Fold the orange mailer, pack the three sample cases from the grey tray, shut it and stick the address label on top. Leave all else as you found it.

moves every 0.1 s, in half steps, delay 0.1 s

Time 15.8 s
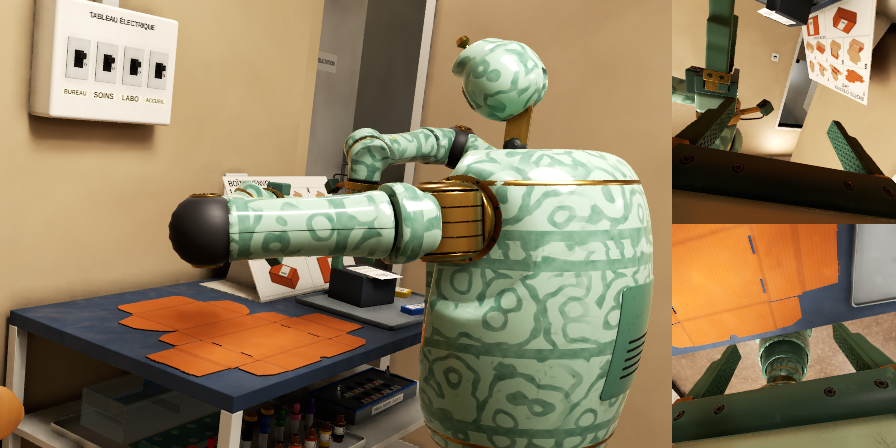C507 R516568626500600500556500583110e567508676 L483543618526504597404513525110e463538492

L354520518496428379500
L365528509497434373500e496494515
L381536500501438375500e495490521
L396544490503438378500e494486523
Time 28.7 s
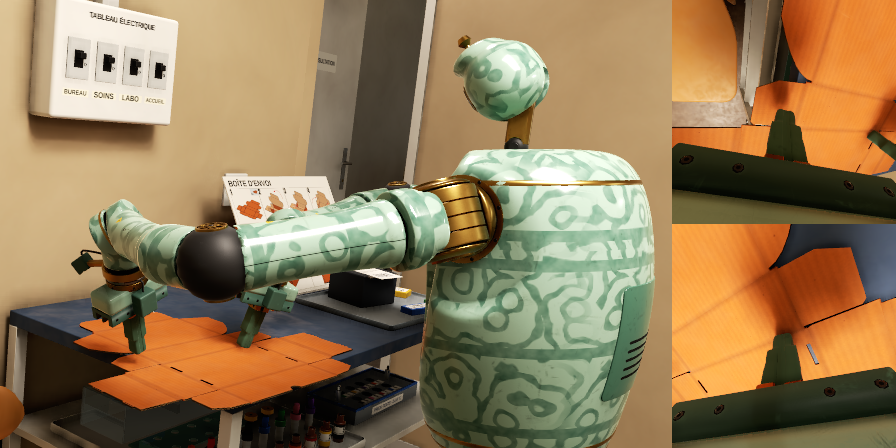C507 R469605596472596497576524560000e536540646 L429602556512593534555465576000e468546481

L462508449503500498500e505492487
L478508472
hold
L498502501
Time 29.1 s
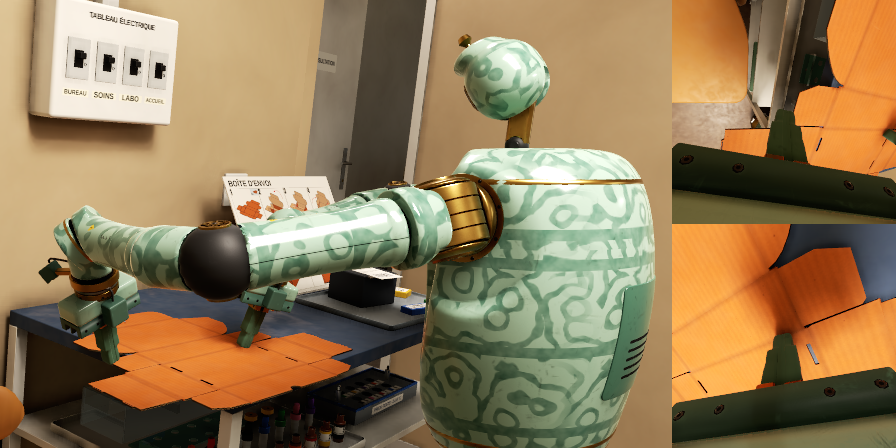C507 R469605596472596497576524560000e536539646 L423603547513592537555463575000e469545478

hold
L498504501503502498500
L491520504517508486500
L482540505532514476500
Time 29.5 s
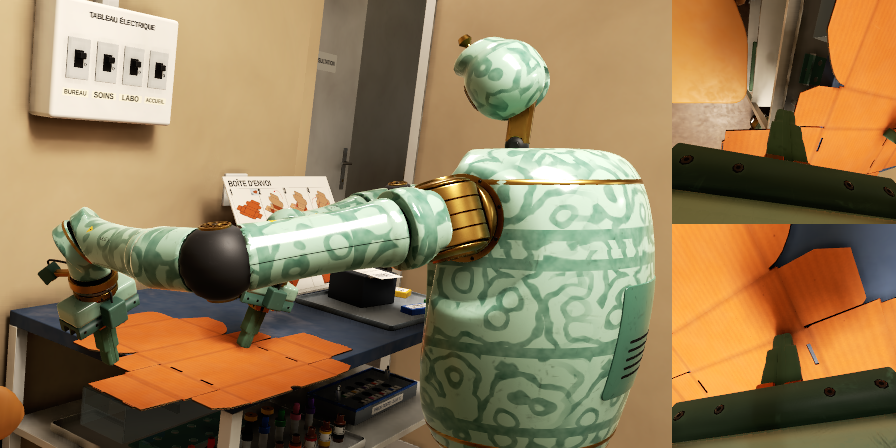C507 R469605596472596497576524560000e536540646 L423604547515591538555460573000e469545478

L479550508540516470500
L495550518541512472500
L514544531535506476500e500554570
L526526538521502485500e507544531
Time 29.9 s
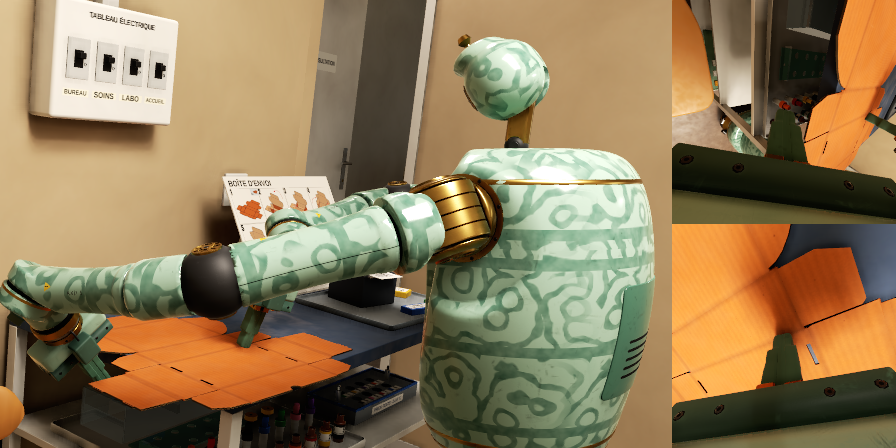C507 R469605596472596497576524560000e536539646 L421613549536572559550432553000e467554491

L528506537e511526495
L516480520e506504477
L505464507
L498452501
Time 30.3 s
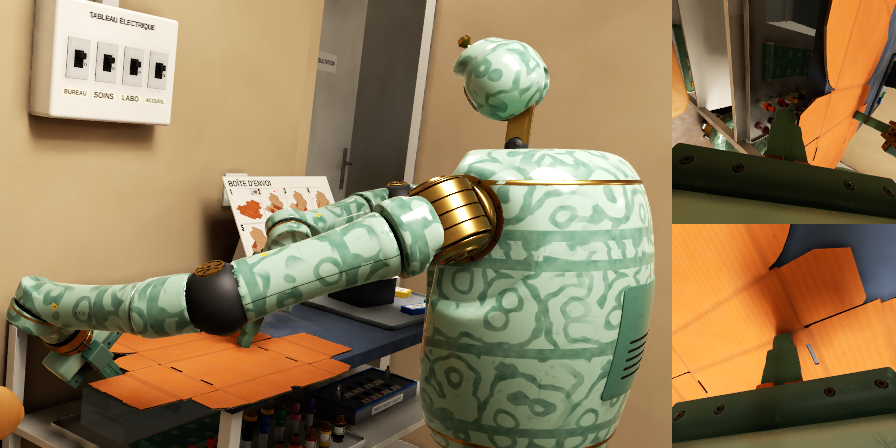C507 R469605596472596497576524560000e536540646 L425613555540567563547426548000e468560493

L502446506
L510446515
L517448525498500501500
L524458532493500505500
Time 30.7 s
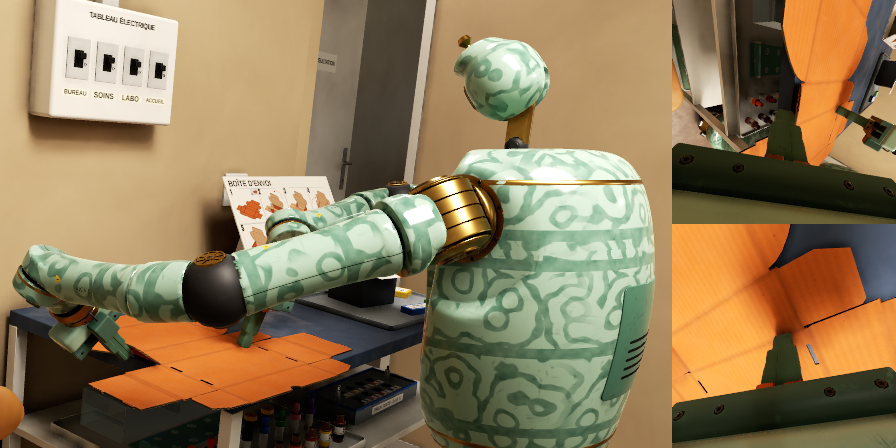C507 R469605596472596497576524560000e536540646 L427602557539567563547427549000e468556489

L529470538490498507500
L531484542485498510500
L534494545480498514500
L531508544476498519500
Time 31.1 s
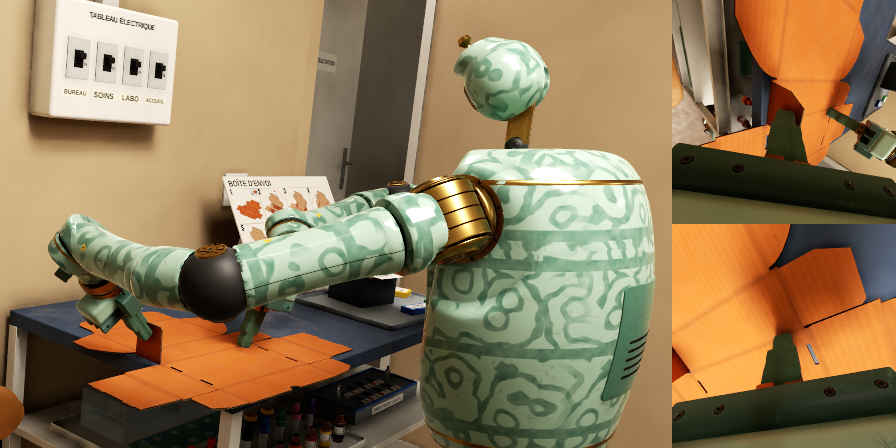C507 R469605596472596497576524560000e536540646 L433596565534575557551435556000e468553485

L528524541473496521500
L524536535472496522500
L521540527475496520500
L511534516483498514500
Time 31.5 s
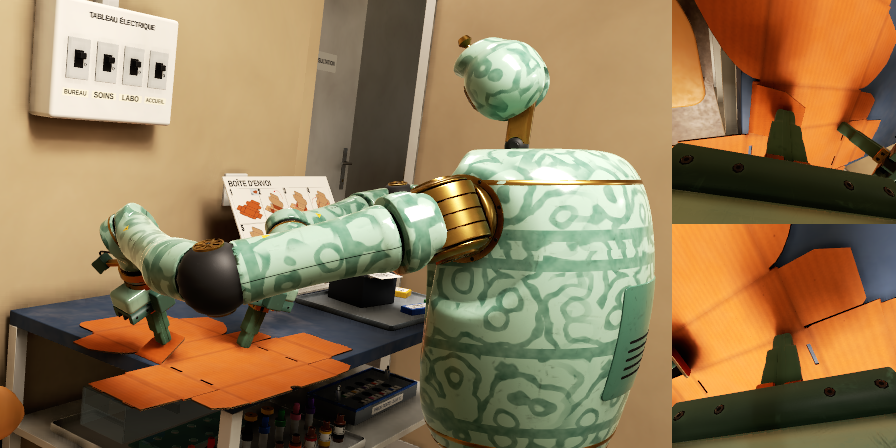C507 R469605596472596497576524560000e536540646 L439602572520589541558456568000e467552488

L504522509490500507500
L499512503495500503500
hold
hold
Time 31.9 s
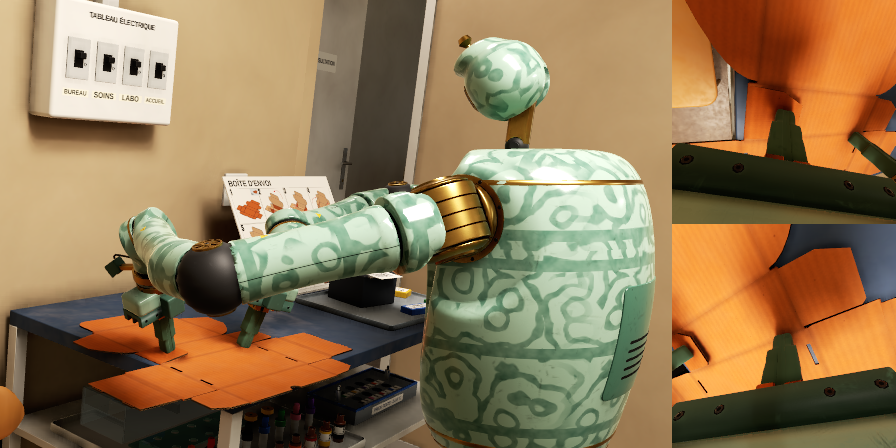C507 R469605596472596497576524560000e536540646 L440605574515593535560464571000e466553491

L526502485503500505500
L552496466505502511500
R497514507 L564494456505512511500
R499506506503502501510 L553490461503520508500
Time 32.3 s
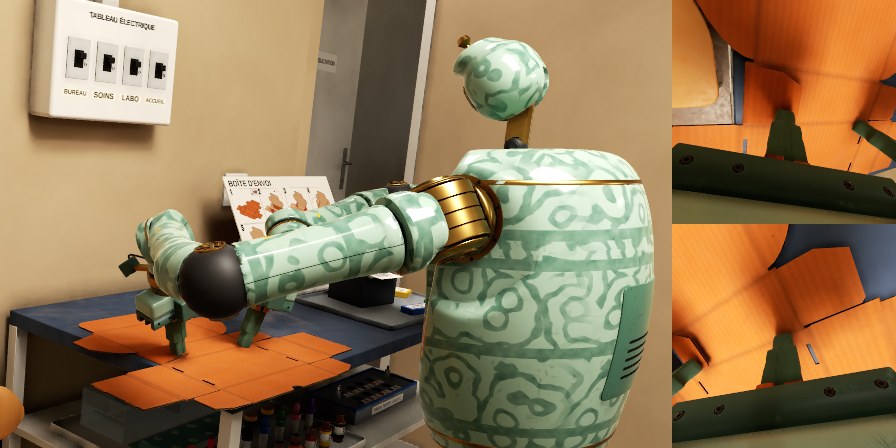C507 R469605596472596497576524560000e536540646 L446604570510592537563466570000e468552484

R502486499501504502507 L532492476499516503500
R514466485498510501531 L510496490498510501510
R539452444493526505500e495484493 L503494501498524508508
R564458407487546506540e491496480 L502492506499544516516
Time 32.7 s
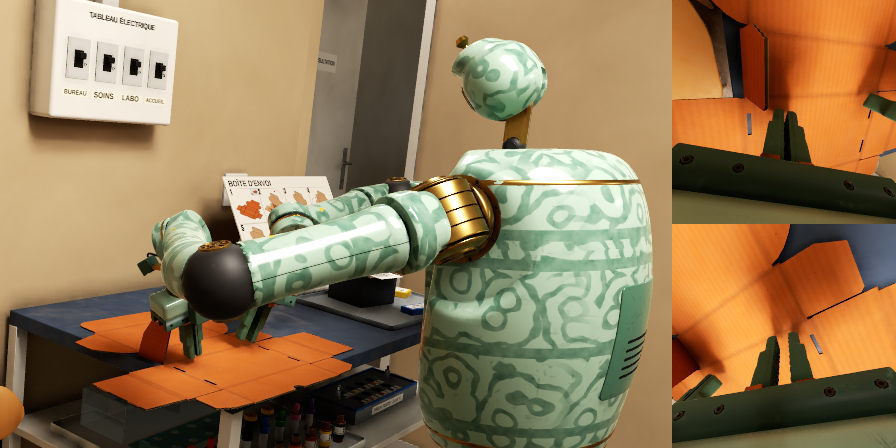C507 R470600594471596498579525555028e536537646 L452603566510593536571468562010e471550477

R584470396483572507537e487506470 L502490510498564521500
R587478408477594506540e484508463 L504492517499578523518
R577488418469604507521e480494453 L505494521502588523500
R561502423467604508511e480490446 L505498525505594521524
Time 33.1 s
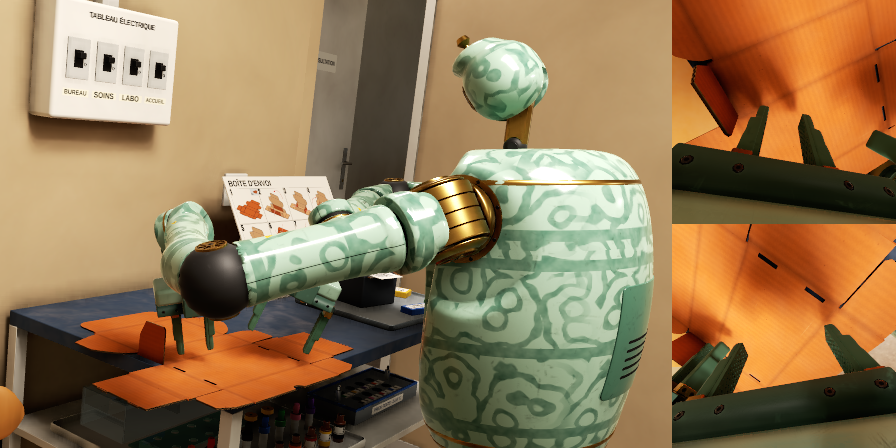C507 R487594574466594502594534502098e533538641 L452601568512595530596481521037e469551481

R542522437470588509500e482502447 L507500531509600520500
R522540455478566510500e489516456 L508502536514600517509
R503552483489536512500e496524473 L508504529512578514500
R488552504501512512500 L505506518508550509500
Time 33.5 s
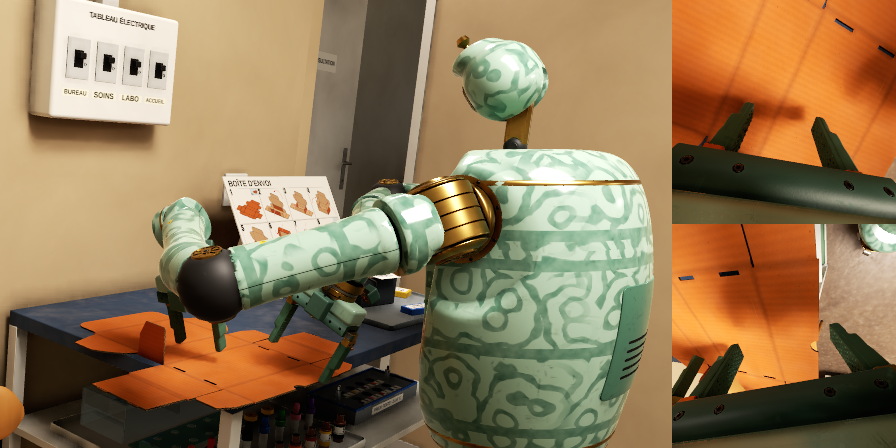C507 R494600563460592505575536445104e530538630 L454601575520594527588495452070e467555490

R483538514506502508500 L503516508505526504500
R483522514e500502500 L502526503
R490510510502498503500 L500532500
R496500505501498502500 L500530500
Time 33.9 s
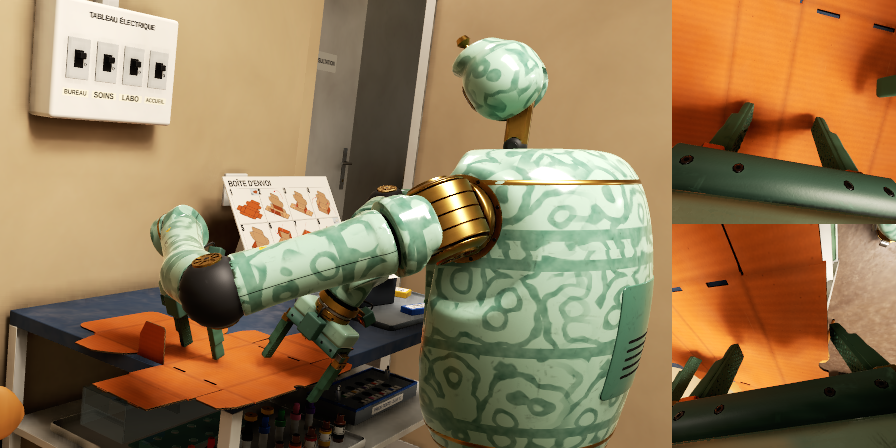C507 R491607565456589509572541444104e530541628 L454605576522594526578499438070e467557494

R498488501 L502520499
R497478502e497476502
R495470503495498503500e499472513
R495464503490496507500e505478528
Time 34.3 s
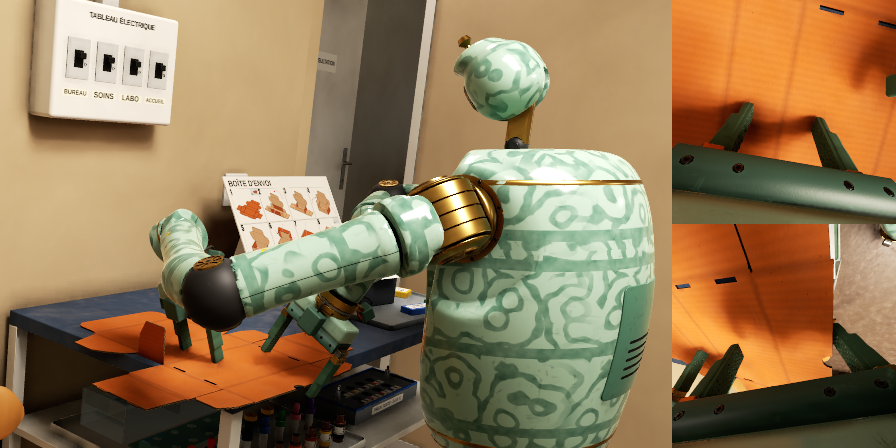C507 R490604566455589508572542445104e530538629 L454606577522594527579499438070e468558494

R492460506487494509500e510488539
R487458509486492512500e512482542
R480460514485490513500e514476544
R478460518485490513500
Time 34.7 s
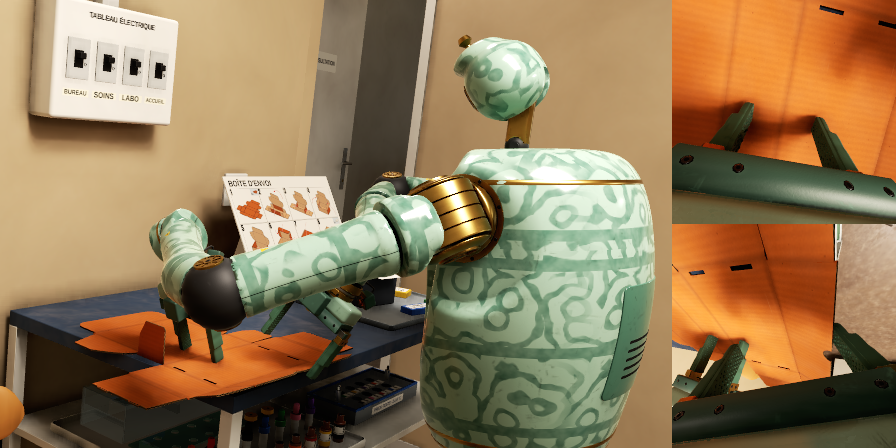C507 R489596566448586498572542445105e531535635 L454606577522594527579499439070e468558494

R473466521486492512500
R472468522487494509500
R468472524487496502500
R465474527487498492500
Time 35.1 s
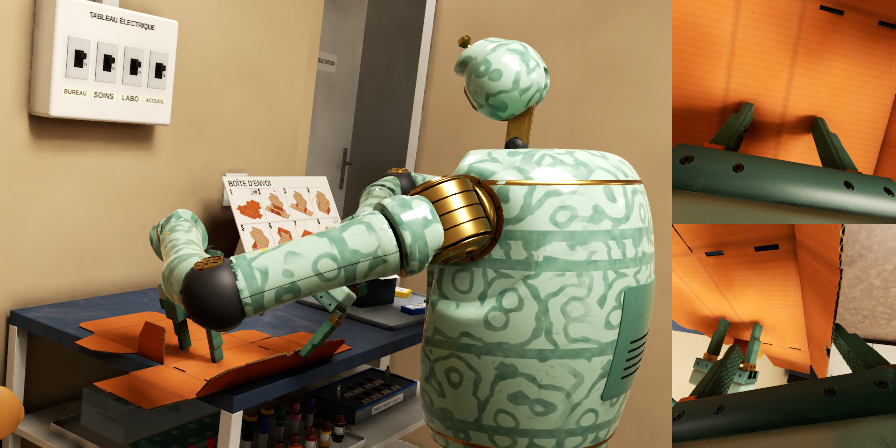C507 R485590570443581486572541444104e535533645 L454606577522594527579499439070e468558494

R463484528487500482500
R463494528485500479500
R463506528482500478500
R462514529482502478500
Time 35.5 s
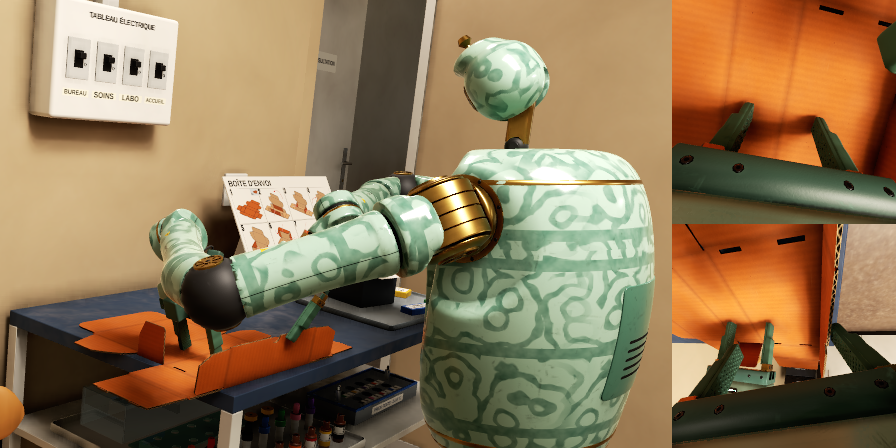C507 R478587575454586477577525442104e538534650 L454606577522594527579499439070e468558494

R463522528485502481500
R465528527487500485500
R468536524489500488500
R472542522494500492500
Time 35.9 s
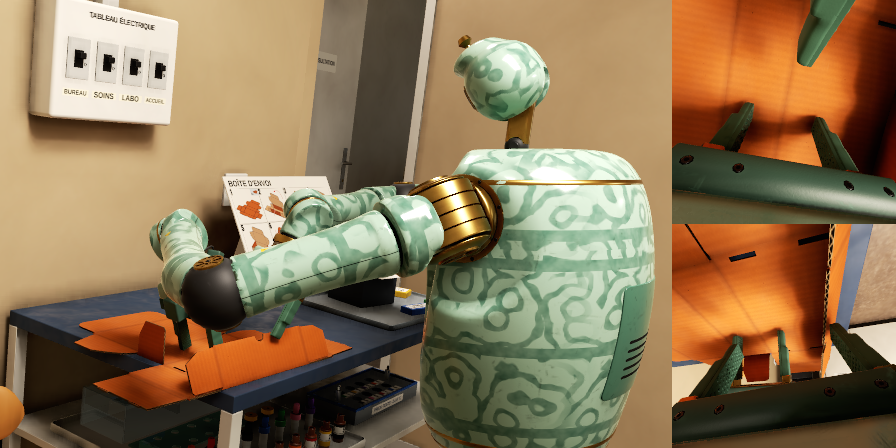C507 R471591580466588467579508439104e539540651 L454606577521594527579499439070e468558494

R478542518498500497500
R483542514
R485546513
R486552512
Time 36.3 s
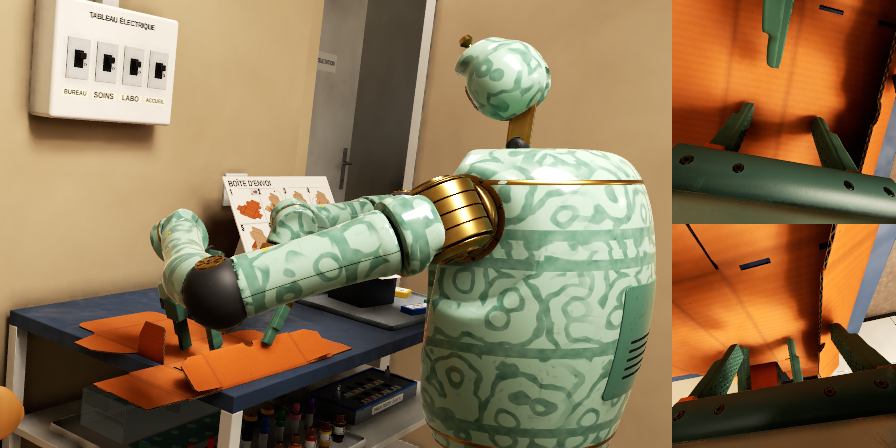C507 R468596582470588463580502440105e539544650 L454606577521594527579500439069e468558494

R490550510
hold
R491542508
hold
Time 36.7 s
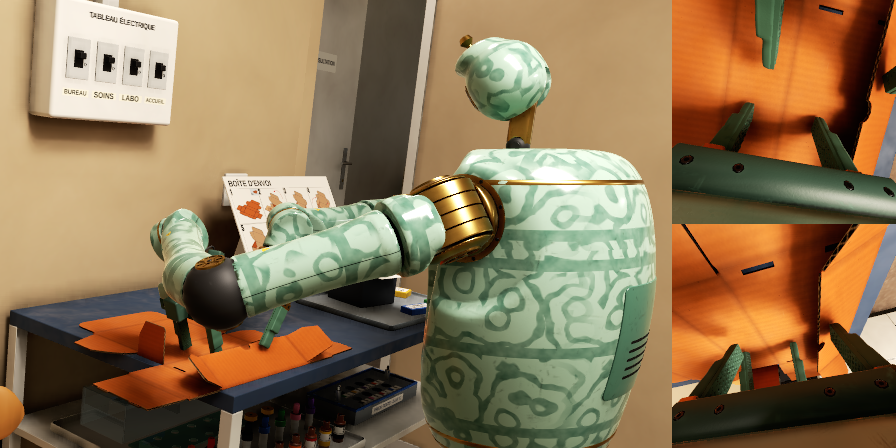C507 R468598583471587460580499439104e539546650 L454606577521594527579500439069e468558494

hold
hold
hold
hold
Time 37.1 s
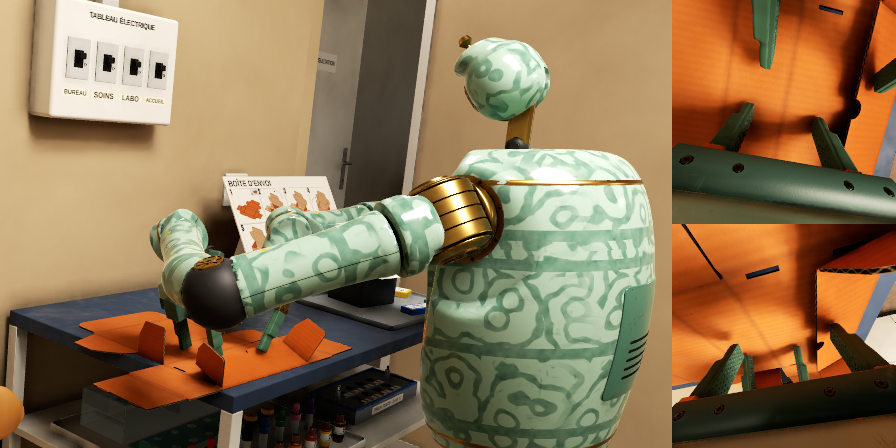C507 R467600584470588462579501439103e539547649 L454606577522594527579499439069e468558494

hold
hold
hold
hold
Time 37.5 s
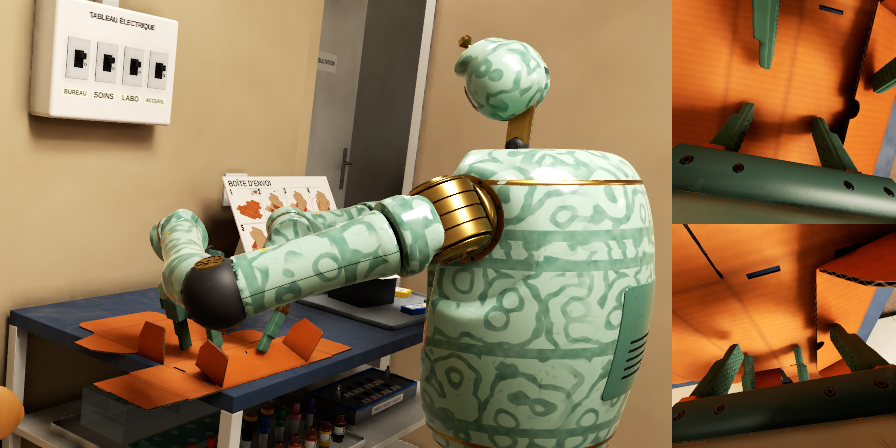C507 R467600584469588463579502439103e539546649 L454606577521594527579499439069e468558494

R506506501506496501500
R513490501504494499500
R523476491503496498500
R534468479501498497486
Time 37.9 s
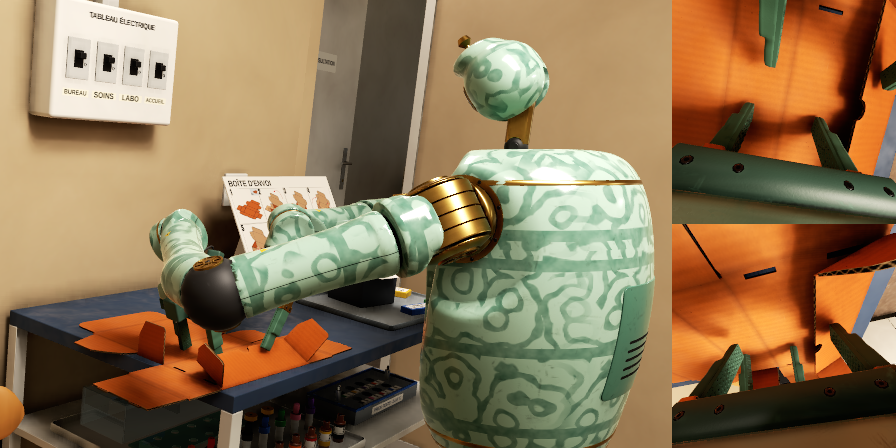C507 R469598583471588462580501441104e539545650 L454606577522594527579499439069e468558494

R545472466501498497500
R553478461499498498475
R560494456
R556508458500500500475
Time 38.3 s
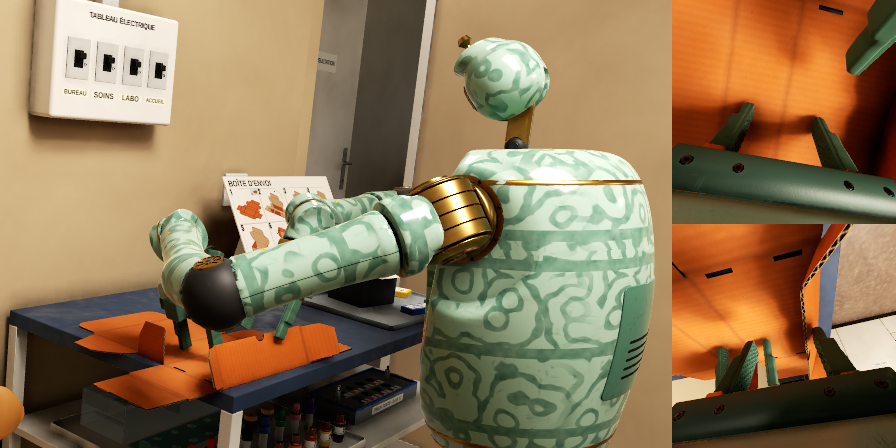C507 R479592576473588462581500441065e540542652 L454606577522594527579499439069e468558494

R550526460
R542536466499500498476 L503514498
R525528480 L507490500498498501500
R510512493500498500484 L509460499498494501494
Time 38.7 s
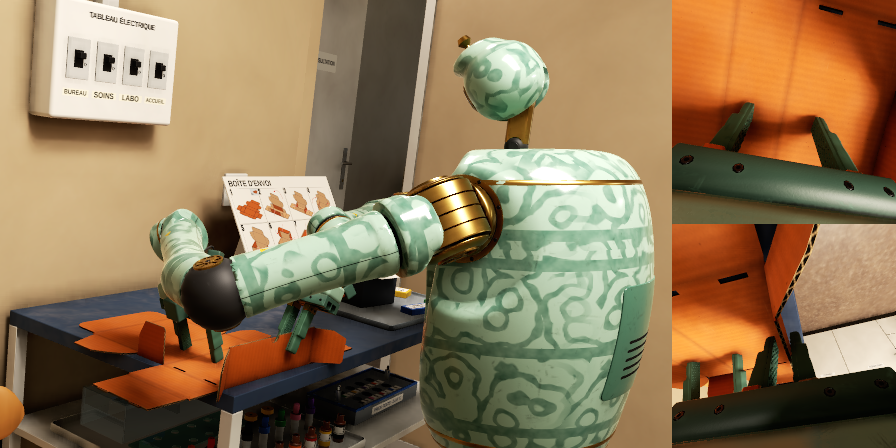C507 R489598569473588462581499441016e540545652 L454606577522594526579499439069e468558494

R502502499 L508434490499482498500
R503502501502500499500 L505428472495468496480
R502504499 L498436445490440490500
R502506499 L491446424487416485483
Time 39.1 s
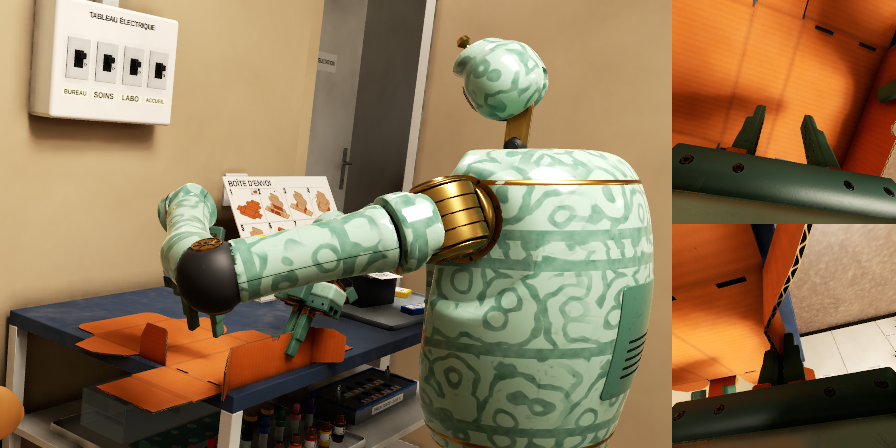C507 R489599569472588462581500441003e540546652 L455593573518594527588496453043e466552490

L490460412486404480500
L494474407487402477485
L501482397489398471500
L510488391490398468489
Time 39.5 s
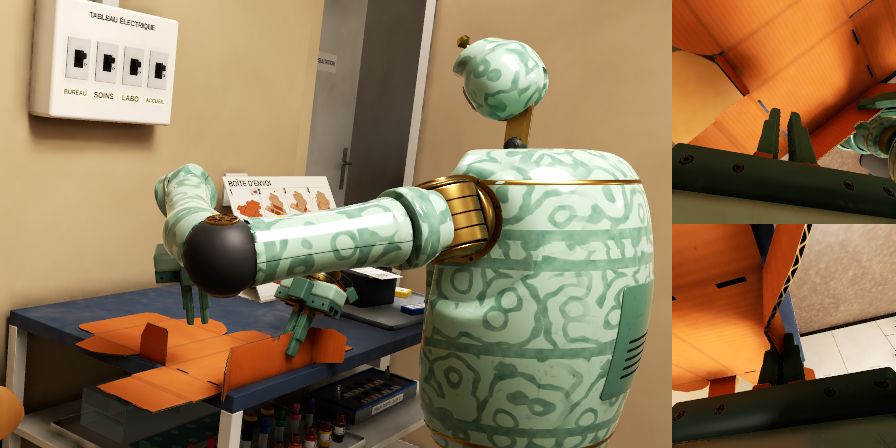C507 R489599569472588462581500441003e540546652 L453586555512595529596481520011e471542473

L523492396492408467500
L535496407492426471500
L552506427494454480500
L568516450493480486500
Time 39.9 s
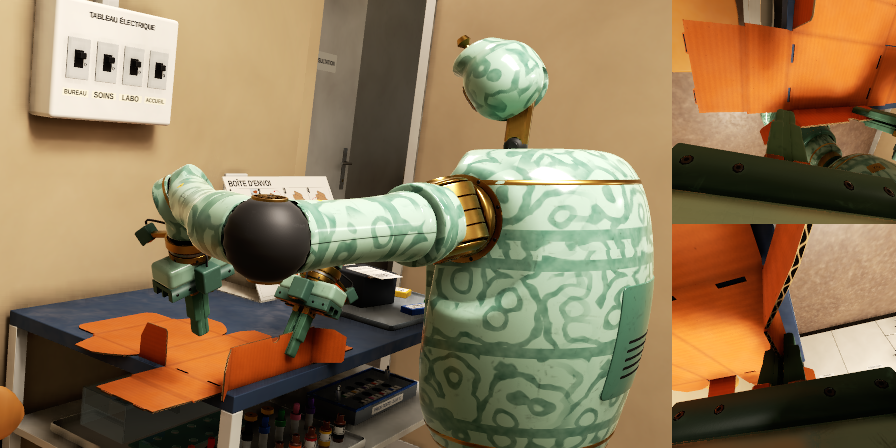C507 R489599569472588462581500441003e540546652 L459584534513594532562467571000e484532454

L573524469492494488500
L567528478492500488500
L544520486494500492500
hold
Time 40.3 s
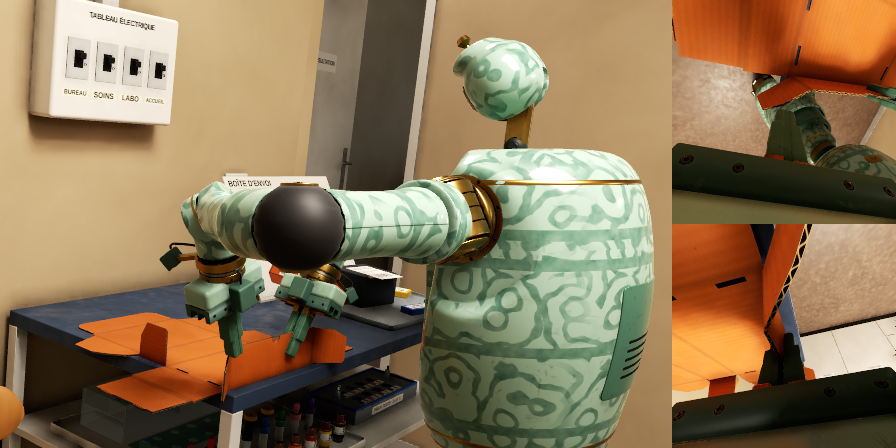C507 R489599569472588462581500441003e540546652 L473589528519594527556467576000e492527448

hold
hold
hold
L524504503502498499500
